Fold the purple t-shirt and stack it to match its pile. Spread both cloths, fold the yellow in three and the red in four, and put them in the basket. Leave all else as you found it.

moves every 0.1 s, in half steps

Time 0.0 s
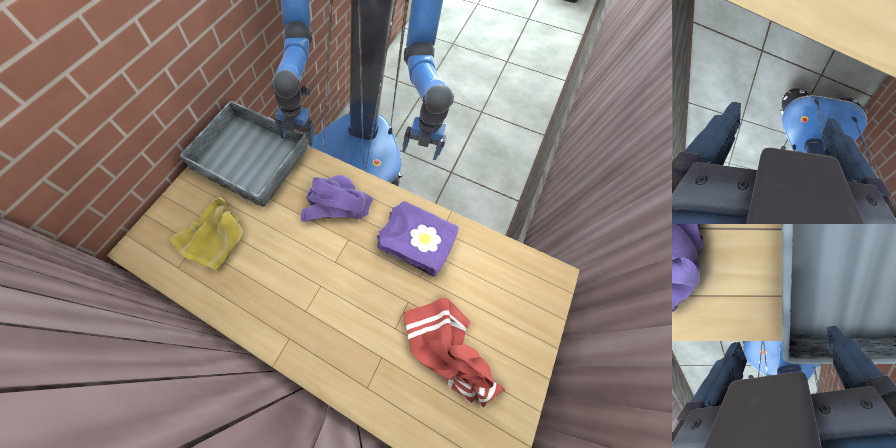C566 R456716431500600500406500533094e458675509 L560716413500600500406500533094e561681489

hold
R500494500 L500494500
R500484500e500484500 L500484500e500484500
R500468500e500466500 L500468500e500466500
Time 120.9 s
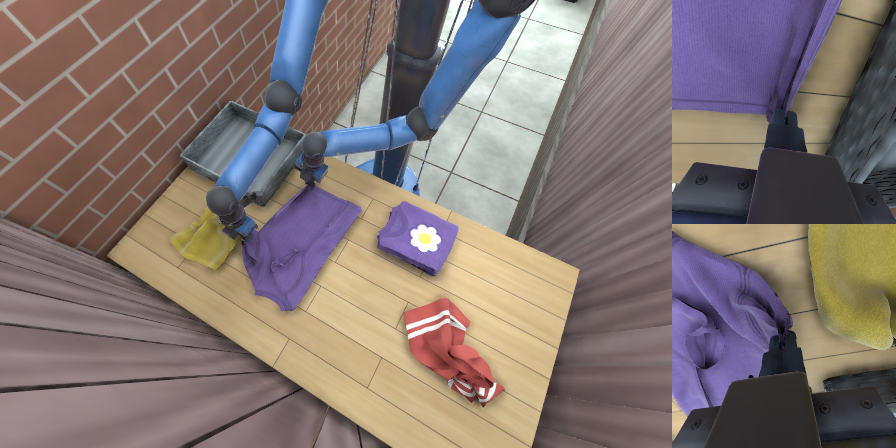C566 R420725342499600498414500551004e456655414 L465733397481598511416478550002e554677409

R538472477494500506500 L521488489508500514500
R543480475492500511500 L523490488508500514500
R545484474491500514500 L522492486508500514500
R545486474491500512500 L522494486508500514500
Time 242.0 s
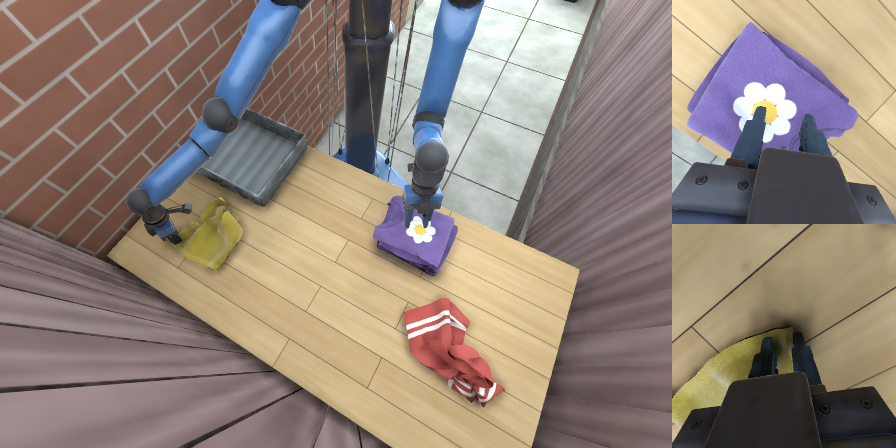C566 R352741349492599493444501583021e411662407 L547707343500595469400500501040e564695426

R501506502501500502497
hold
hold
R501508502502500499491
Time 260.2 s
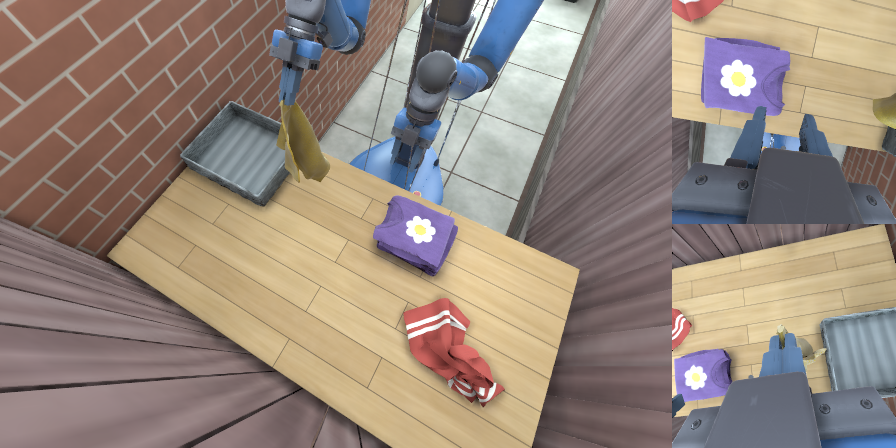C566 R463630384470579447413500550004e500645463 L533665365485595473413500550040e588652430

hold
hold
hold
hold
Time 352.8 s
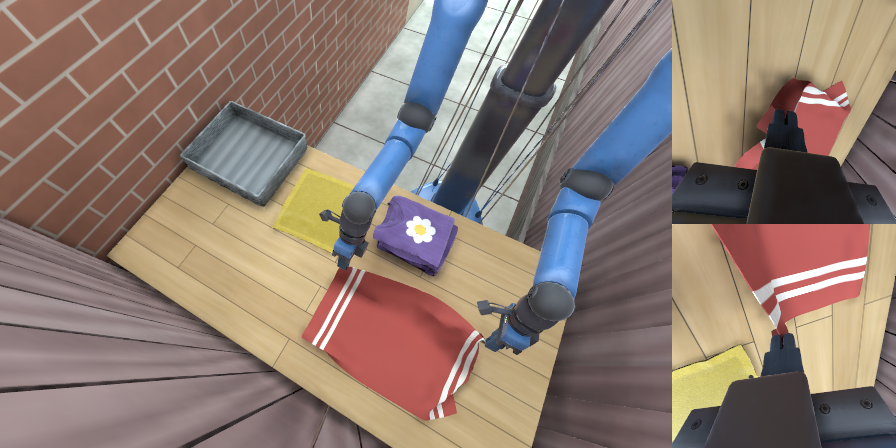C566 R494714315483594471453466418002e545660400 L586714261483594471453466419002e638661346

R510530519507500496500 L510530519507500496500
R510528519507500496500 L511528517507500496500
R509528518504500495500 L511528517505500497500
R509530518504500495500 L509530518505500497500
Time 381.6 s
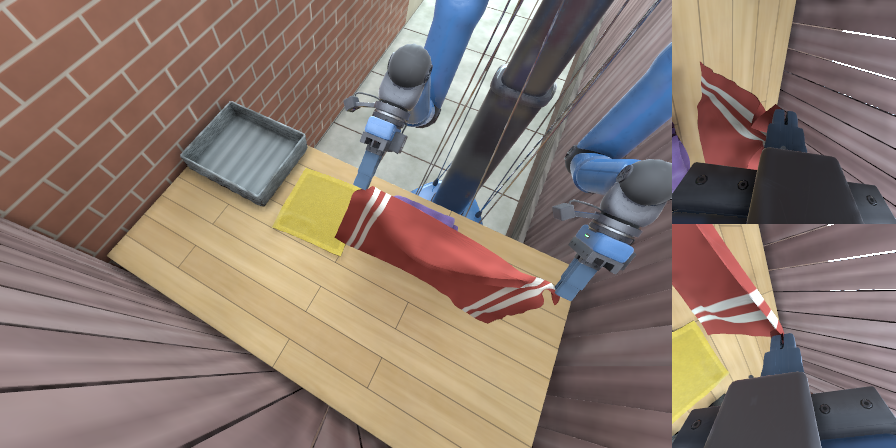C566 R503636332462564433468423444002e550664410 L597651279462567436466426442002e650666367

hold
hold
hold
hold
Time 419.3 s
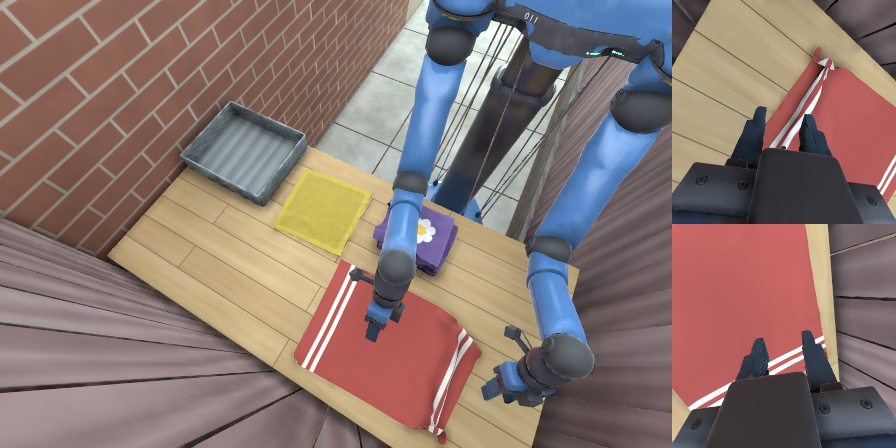C566 R514706269487588455452454425040e543690365 L580706234478592467403482516040e625691316

R557496508503496489500 L521496530500530484500
R557496508503498489500 L521498530500530484500
R558498510503498489500 L521498530501530486500
R558496510503498489500 L519496531501530486500
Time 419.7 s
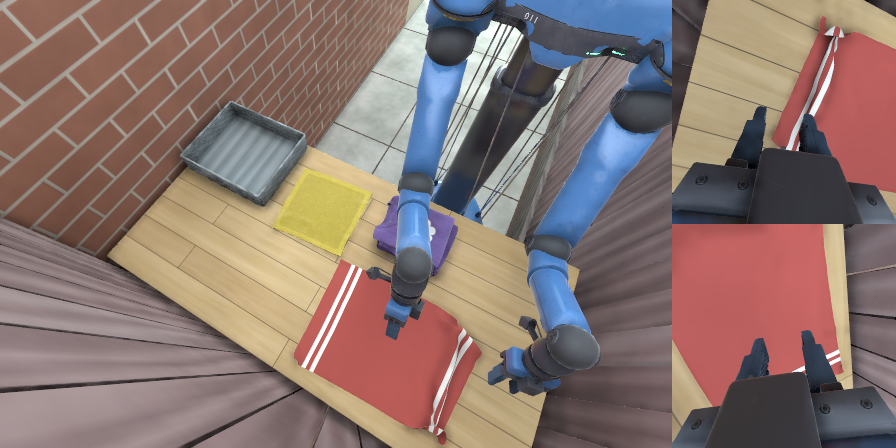C566 R527706271494590457451460423040e546691365 L585706240481594472408493539040e626693317

R552496508501498490500 L520496528501526486500
R532496505 L511498517501516490500
L503498505
R500500500
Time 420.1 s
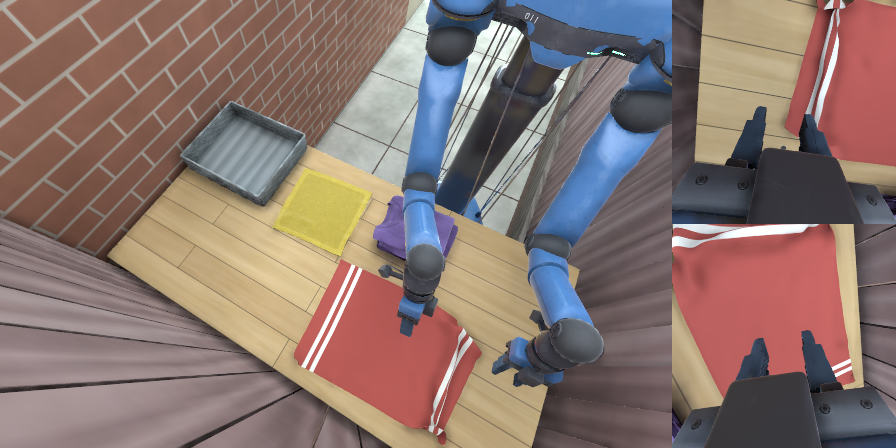C566 R535705272499590457450463422040e549692365 L588705244485595475414499550040e626694318

L500500500
R500498500
R500488500e499488498 L501490502e500492500
R500472500e499472498 L501472502e500474500
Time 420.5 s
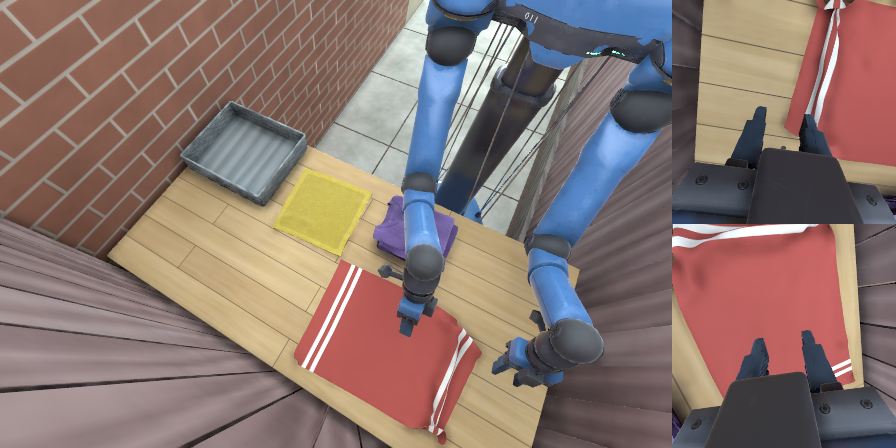C566 R534704272499591458450463422040e549691365 L588705244485596475413499550040e626693318

R500458500e499458498 L500456500e499460498
R501452502e499454498 L500450500e498454496
R501450502e498454496 L501450502e499456498
R500456500e499456498 L500458500e500458500
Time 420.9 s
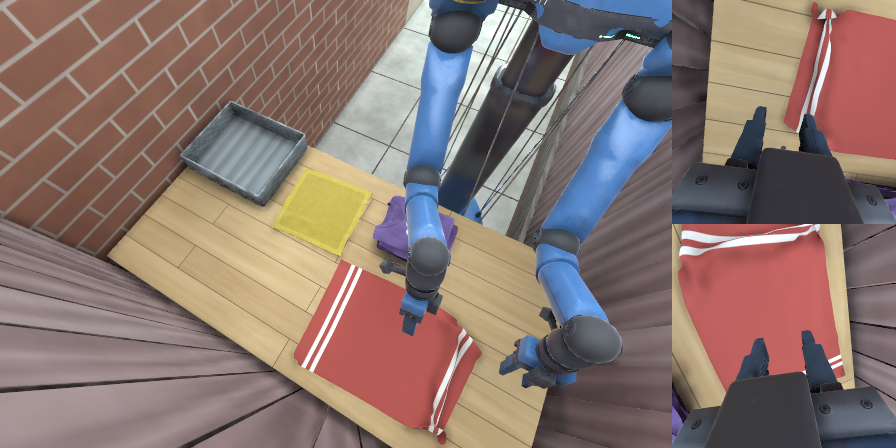C566 R534694272499591457450463422040e549681365 L588694244485595475413499550040e626684318

R500470500e499462503 L500470500e502464504
hold
R501498502
L500500500
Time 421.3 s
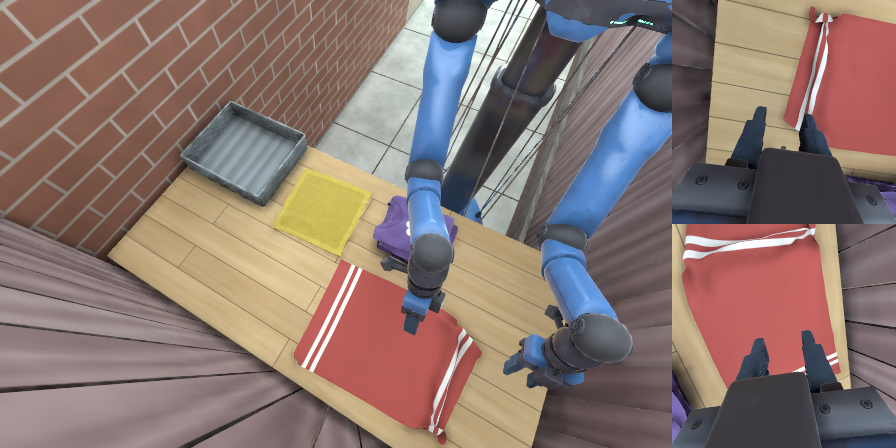C566 R534690272499591458450463422040e549677365 L588691244485596475413499550040e626679318

hold
hold
R526528511511500499500 L516516517501502502500
R553556519521500500500 L531532533503502505500
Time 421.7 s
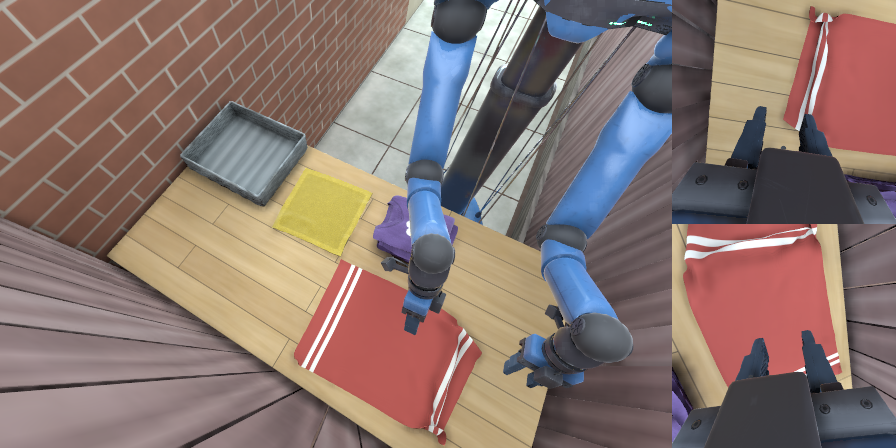C566 R536693273499592460449465421040e550677365 L589692245484596475414499550040e627681319

R565568524523500501500 L539540538502502508500
R565566524522500499500 L540538535502500508500
R565566524522500499500 L538540536503500505500
R562566523522500499500 L535540536503502505500
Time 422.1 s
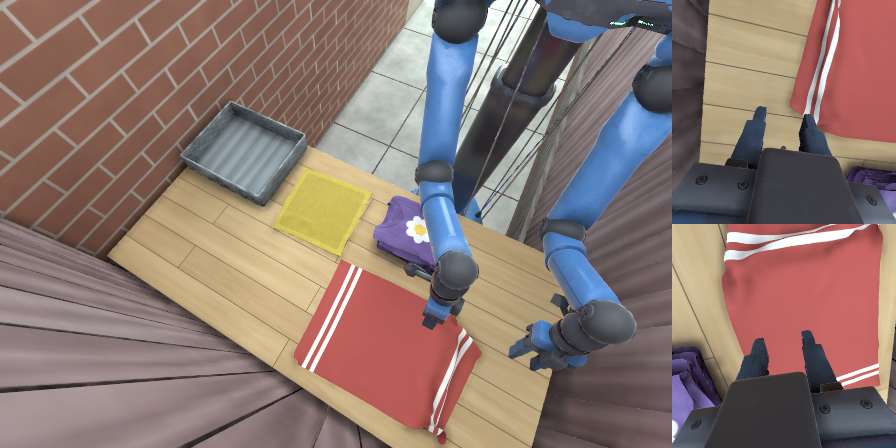C566 R549706277499597475449478417040e557679366 L596700252479595477414494551040e635689328

R561566524524500498500 L535540536503502505500
R561566524524500498500 L536538537504502507500
R564564522522498499500 L538538536504502507500
R559560521521498500500 L536536533503500505500
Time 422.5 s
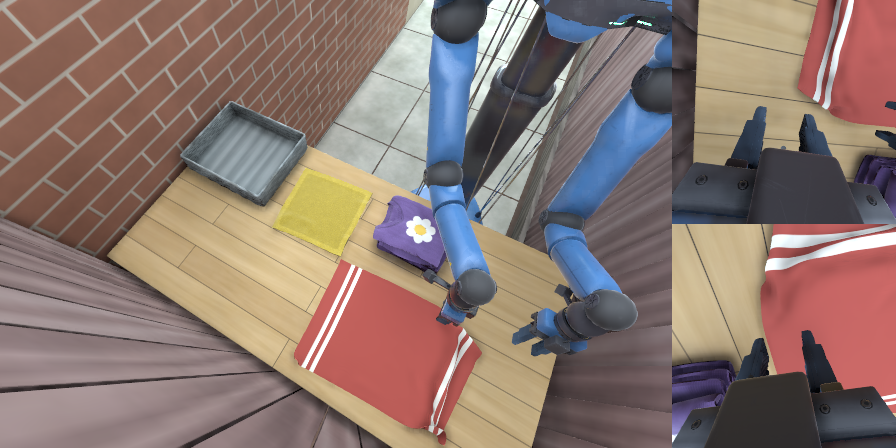C566 R563721282500600493449494414040e563677364 L604708260474594479415489552040e642695338

R534536513512500501500 L521522523502500504500
R512510505
L498500501
hold
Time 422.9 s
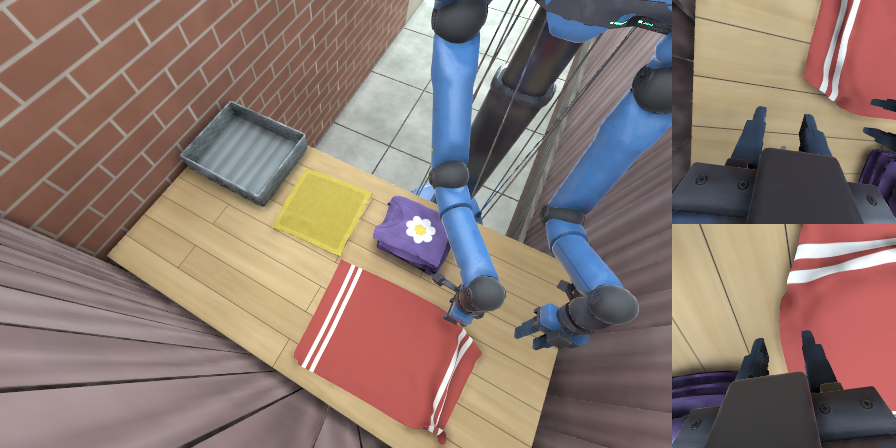C566 R569727284500600500450500414040e565677364 L608712264472594480416486552040e645697342

hold
hold
R498522501
R496546502
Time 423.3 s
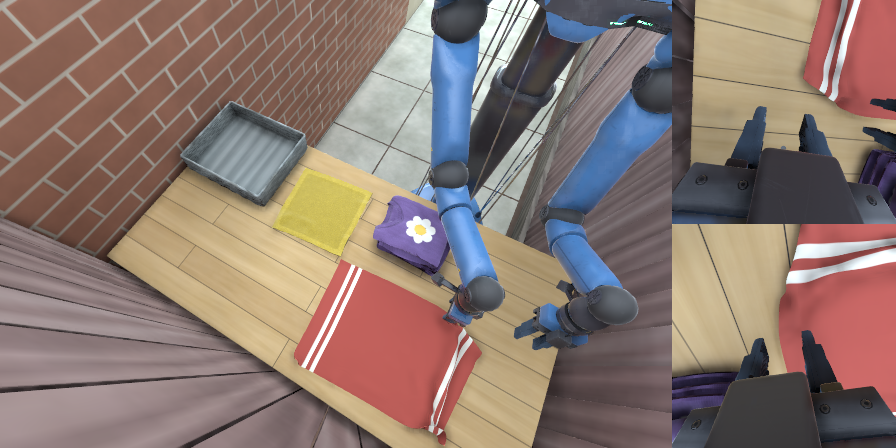C566 R569729284500600500450500414040e565677364 L608712264472594480416486552040e644697342

R496556500
R496552500
R498530501
hold
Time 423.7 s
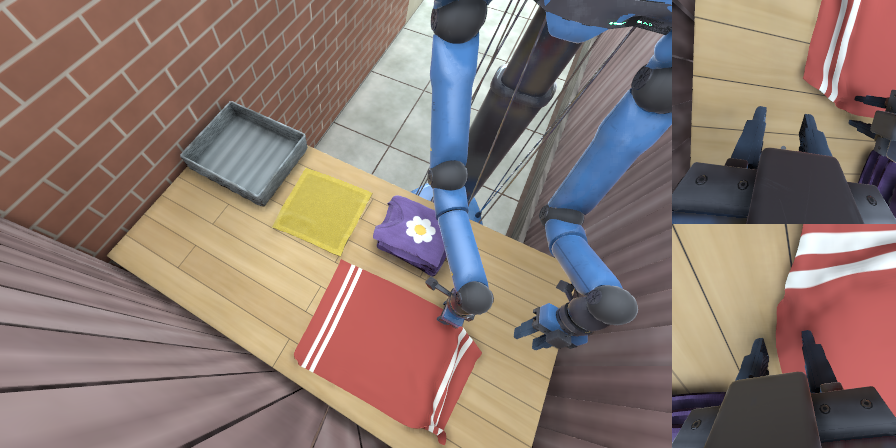C566 R568740284500600500450500414040e564677364 L608713264473594480416486552040e644697342

R500500500500500500500
hold
hold
hold
R500502500
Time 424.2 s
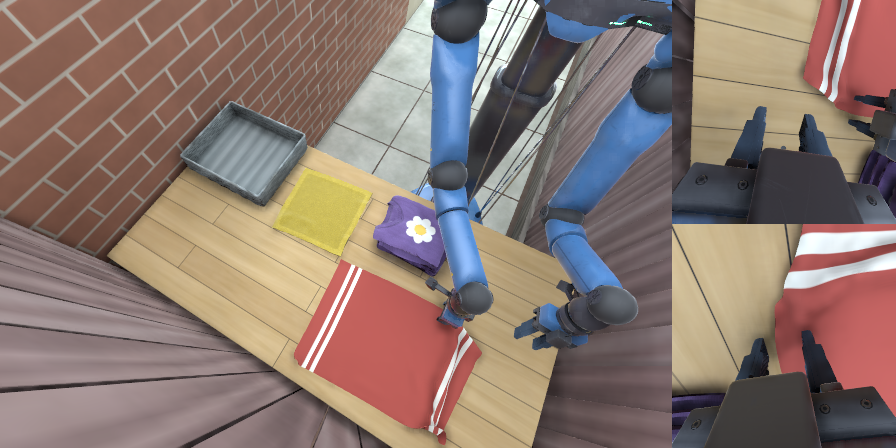C566 R568740284500600500450500414040e564677364 L608712264472594480416486552040e644697342

R501504502500500500490
hold
hold
hold
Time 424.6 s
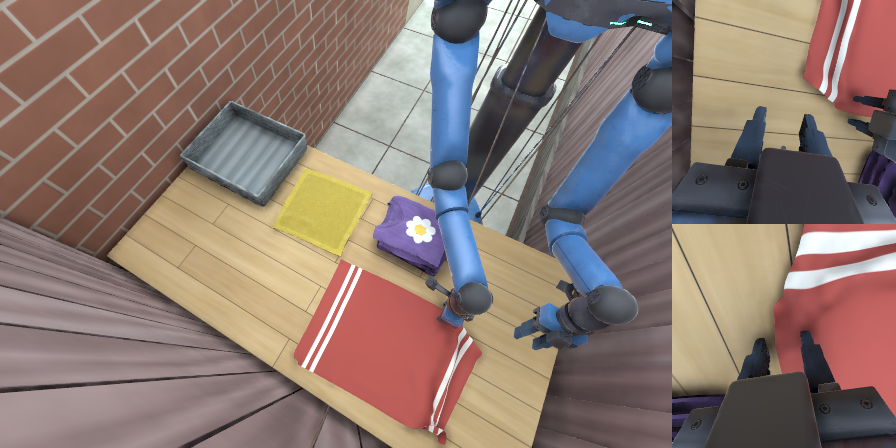C566 R568740284500600500450500414030e564677364 L608712264472594480416486552040e644697342

R500500500
R500502500
R500504500500500500490
hold
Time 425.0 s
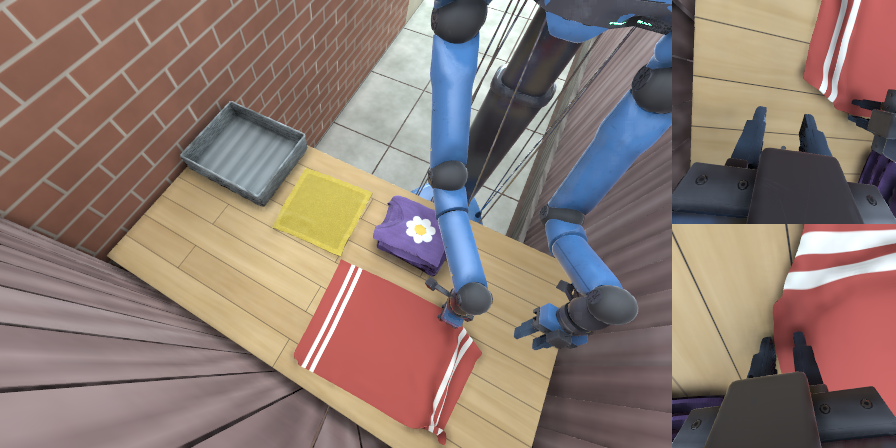C566 R568741284500600500450500414023e564677364 L608712264472594480416486552040e644697342

R500500500500500500490
R500502500500500500490
R500504500500500500495
R500504500500500500495
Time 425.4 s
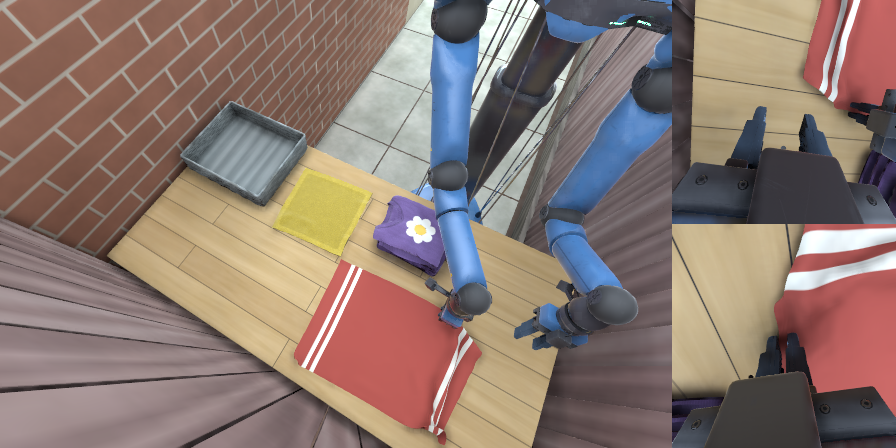C566 R568742284500600501450500414010e564677364 L608712264472594480416486552040e644697342

R500506500500500500495
R500506500
R501506502
hold
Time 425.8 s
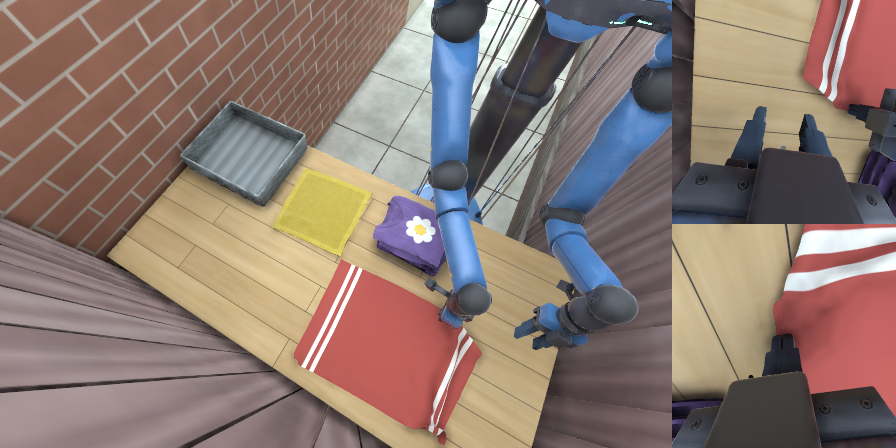C566 R568742284500600500450500414000e564676364 L608712264472594480416486552040e644697342

hold
hold
hold
hold
hold
hold
hold
hold
hold
hold
hold
hold
hold
R500504500
hold
R501506502
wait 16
R501504502
hold
R500506500
hold
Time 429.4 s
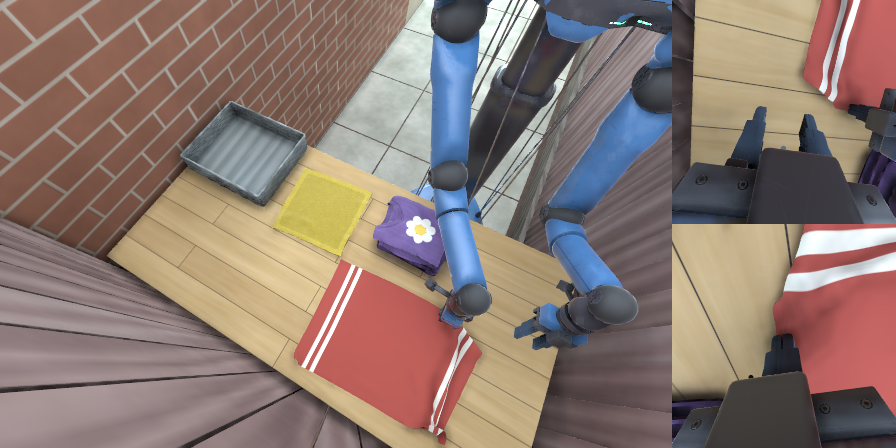C566 R568742284500600500450500414000e564676364 L608712264472594480416486552040e644697342

hold
hold
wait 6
R496484500500500500512
R492470502499500498540
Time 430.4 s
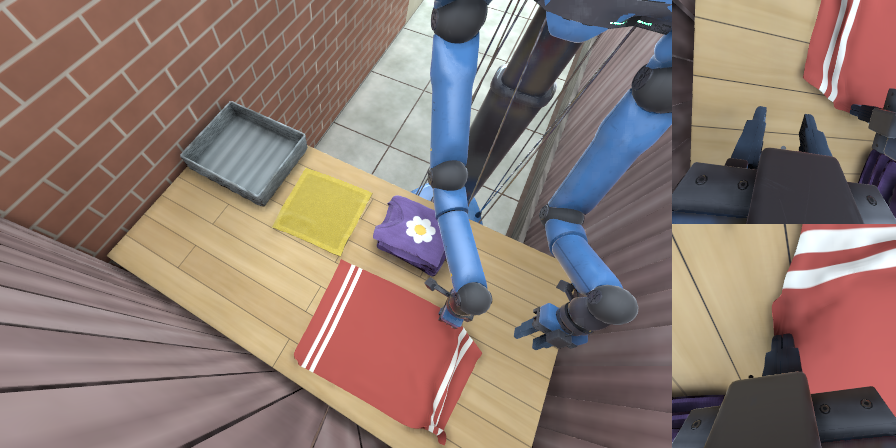C566 R568740284500600500450500414000e564677364 L608713264472594480416486552040e644697342

R491476500499500498540
R494492501500500500540
R496498500500500500538
hold
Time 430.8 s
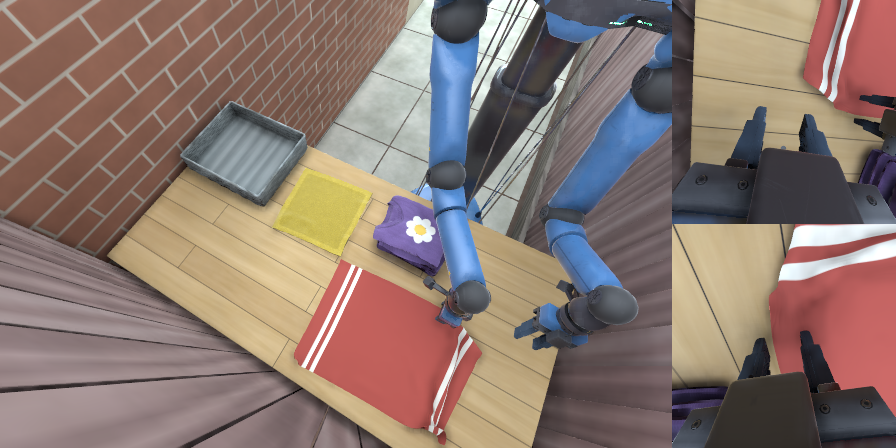C566 R567738284501600500450500414044e563677364 L608712264472594480416486552040e644697342

R497500499
R497502499
R498512501
R499520503
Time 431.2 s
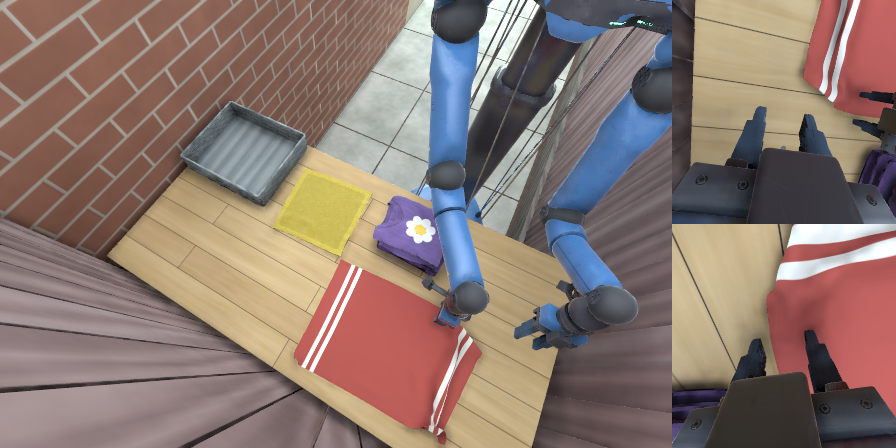C566 R566740284501600500450500414046e563677364 L608712264472594480416486552040e644697342

R499514503
R500504500
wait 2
R500500500
R500502500
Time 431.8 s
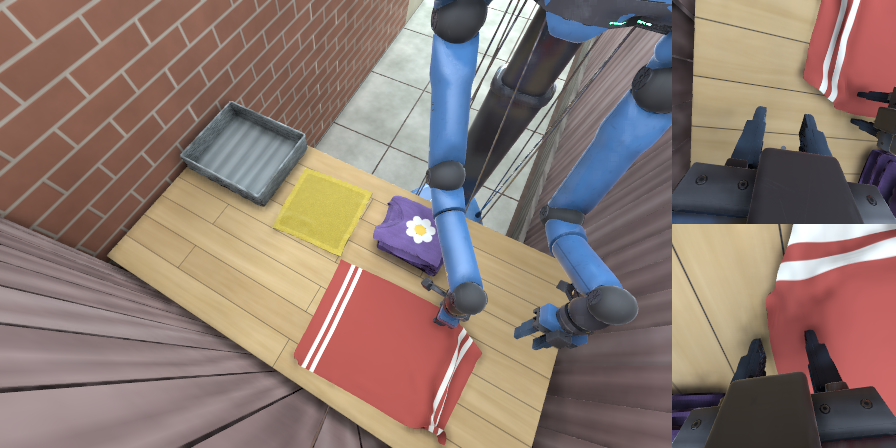C566 R566741284501600500450500414046e563677364 L608712264472594480416486552040e644697342

R500504500
hold
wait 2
R500500500500500500492
hold
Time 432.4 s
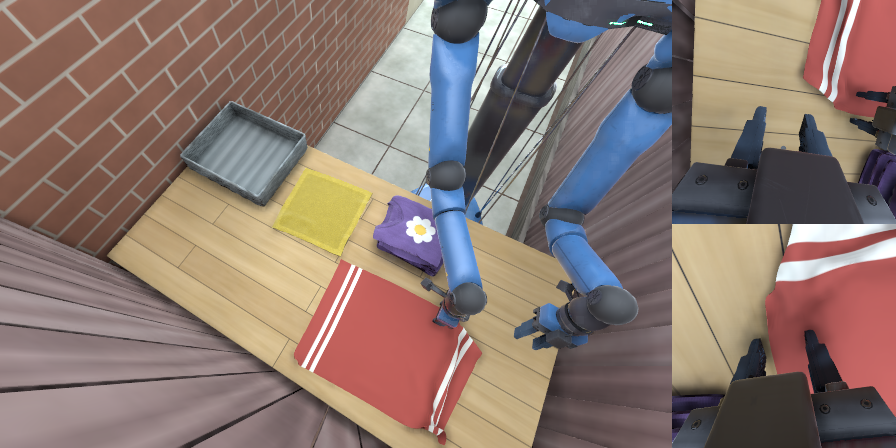C566 R566741284501600500450500414046e563677364 L608712264472594480416486552040e644697342

hold
hold
R501500502500500500492
hold
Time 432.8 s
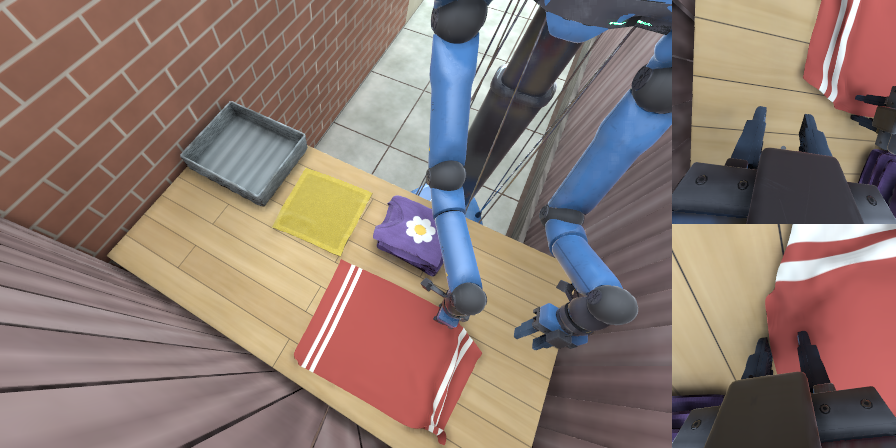C566 R566742284501600500450500414030e563677364 L608712264472594480416486552040e644697342

hold
R500502500
R500506500
hold
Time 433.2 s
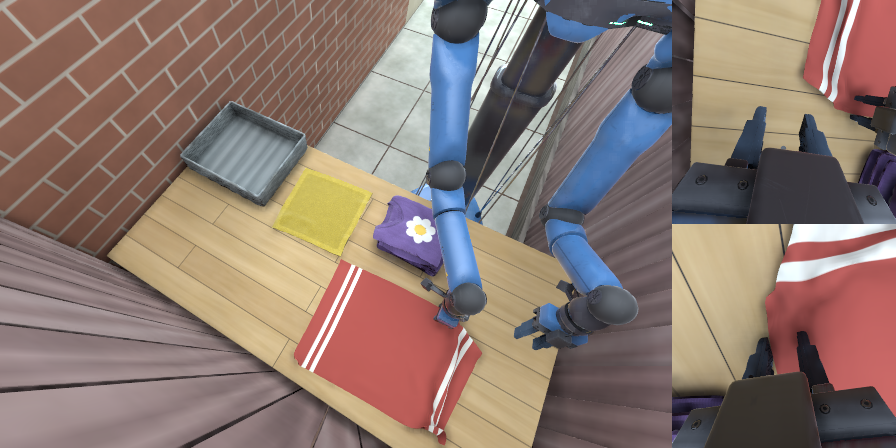C566 R566742284501600500450500414030e563677364 L608712264472594480416486552040e644697342

R500504500
R500506500
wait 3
R500508500
hold
R498506501
hold
hold
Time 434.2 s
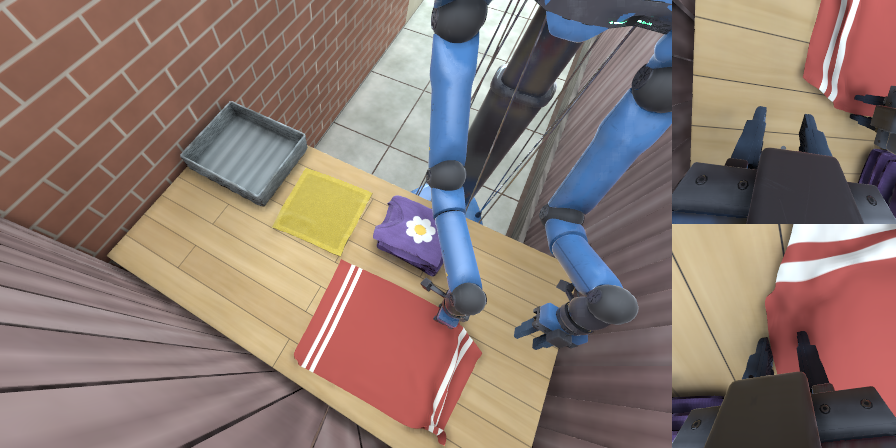C566 R566742284501600500450500414030e563677364 L608712264472594480416486552040e644697342

hold
hold
hold
R500508500
hold
hold
R498506501
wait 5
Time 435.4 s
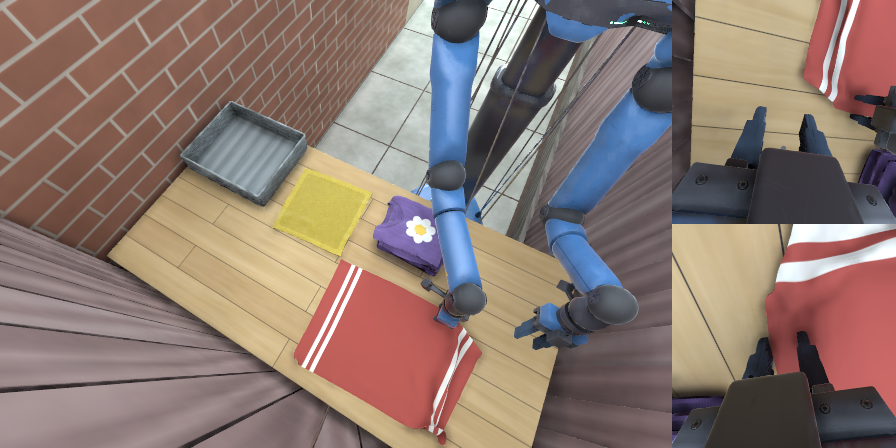C566 R566742284501600500450500414030e563677364 L608712264472594480416486552040e644697342

R500508500
hold
hold
R499506503
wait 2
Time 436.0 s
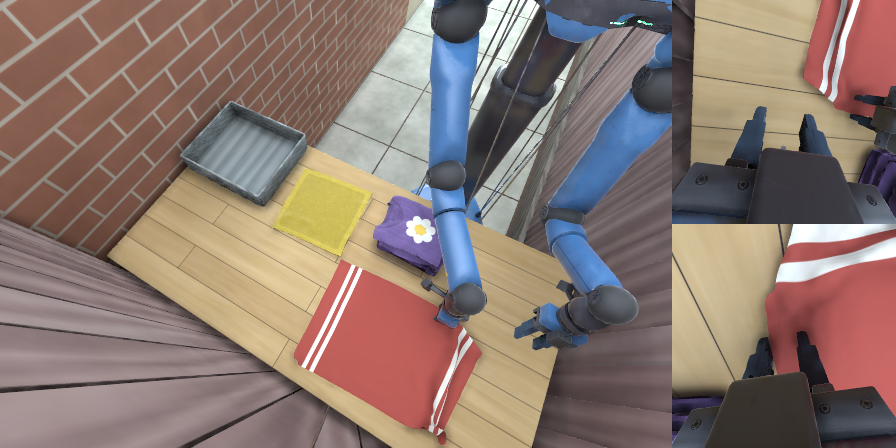C566 R566742284501600500450500414030e563677364 L608712264472594480416486552040e644697342

hold
R500508500
hold
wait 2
R499506503
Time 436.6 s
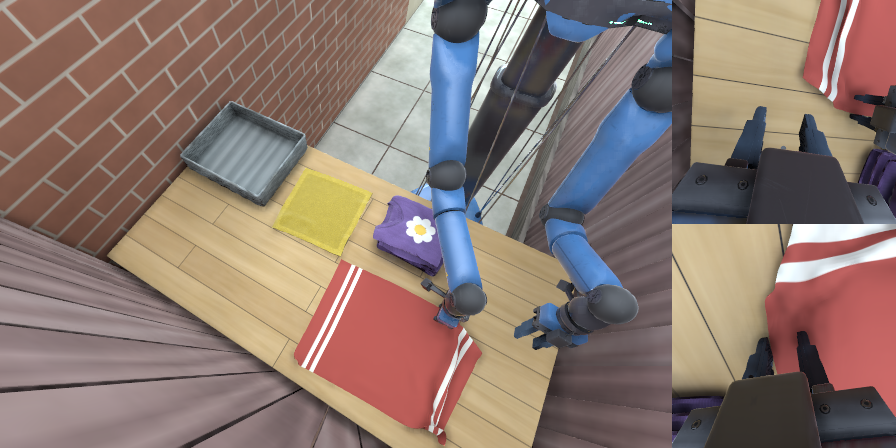C566 R566742284501600500450500414030e563676364 L608712264472594480416486552040e644697342

hold
hold
hold
R500508500
hold
